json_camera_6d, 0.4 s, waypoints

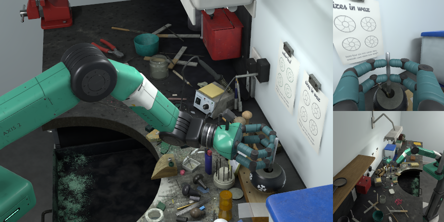R 260 95 1206, 94 21 -26, -34 59 -73, 3, tips 18 -10 129, 18 9 129, -18 9 130, -18 -10 130. Camera 933, -4 -81 -58
{"arm": {"position": [0.260, 0.095, 1.206], "rotation": [-0.003, -0.780, -0.626, -0.338, 0.590, -0.733], "gripper": 0.003, "thumb": [0.018, -0.010, 0.129], "index": [0.018, 0.009, 0.129], "middle": [-0.018, 0.009, 0.130], "ring": [-0.018, -0.010, 0.130]}}

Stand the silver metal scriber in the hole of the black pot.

{"arm": {"position": [0.261, 0.105, 1.213], "rotation": [0.001, -0.787, -0.617, -0.338, 0.580, -0.741], "gripper": 0.000, "thumb": [0.018, -0.007, 0.128], "index": [0.018, 0.000, 0.122], "middle": [-0.018, 0.002, 0.127], "ring": [-0.018, -0.002, 0.125]}}
